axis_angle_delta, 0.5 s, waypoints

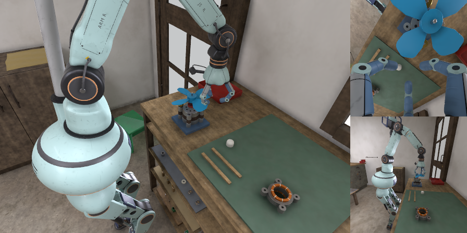R 400 -130 178, 1 -1 -100, 98 20 0, 50, tips 0 -33 134, 28 17 134, -29 16 134. Base. Camera -101 -642 666, 42 65 -63, 85 -53 1

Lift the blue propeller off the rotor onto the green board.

position: -2.8 9.6 0.1; rotation: 0.43 0.14 0.89 0.6; gripper: 5.0; thumb: 0.0 0.0 0.0; index: 0.0 0.0 0.0; middle: -0.1 0.0 0.0
base: -0.1 0.0 0.0
